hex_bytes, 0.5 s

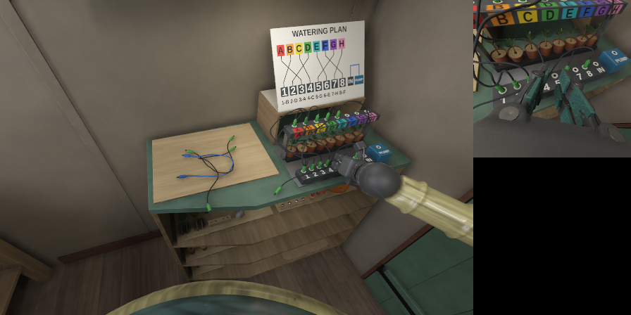R 368 531 522, 9 56 82, 96 17 -22, 21. Base. Camera 1520, 0 70 72, 100 0 0

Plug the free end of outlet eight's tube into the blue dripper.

7324796216A53F8996CEE800800800
